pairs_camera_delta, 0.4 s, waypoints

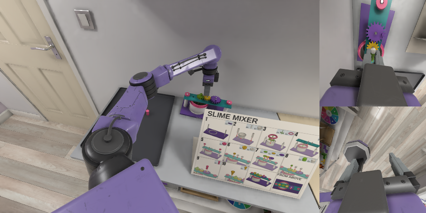R 451 456 127, 0 69 72, 53 61 -59, 94. L 257 -78 759, 14 72 68, -30 69 -66, 14. Base. Head 58 46. Camera 647, 0 -69 -72

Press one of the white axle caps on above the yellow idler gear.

R: position x=+0 y=+0 z=+0 | L: position x=+0 y=+12 z=+13 grip=-14 | base forward=+0 left=+0 turn_left=+0.0 | head pan=-0.1 tilt=+0.0
